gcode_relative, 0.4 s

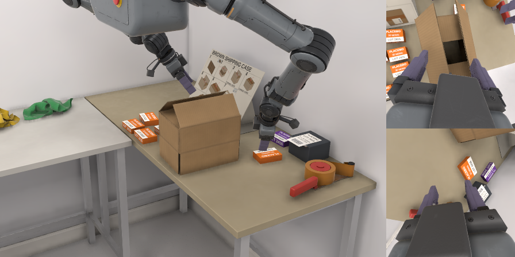R 430 -64 170, 25 46 -85, 51 68 52, 60. L 310 231 303, 53 -26 -81, -42 -91 1, 94. Base. Camera -678 -1369 972, 48 77 -41, 85 -53 1

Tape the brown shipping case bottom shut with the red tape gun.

T1 G91 G1 X31.8 Y-56.3 Z-31.7 A-15.7 B-8.5 C14.2 S59.9
T2 G91 G1 X0.0 Y-12.6 Z0.3 A0.4 B0.9 C16.3 S93.9
